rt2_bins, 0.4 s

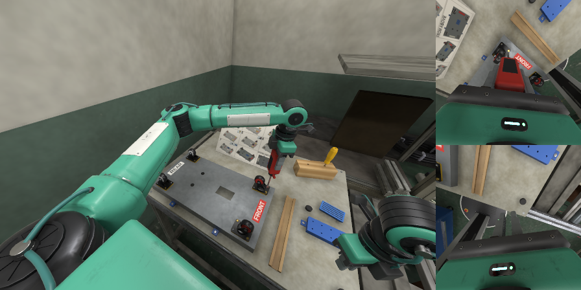R 383 -180 185, 0 0 -100, 51 -86 0, 13. L 598 55 245, -1 1 -100, -87 -49 0, 42. Base. Camera 123 36 643, 69 41 -60, 51 -86 0

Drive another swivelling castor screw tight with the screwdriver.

0 128 128 128 128 128 128 225 128 128 118 128 128 128 181 128 128 128
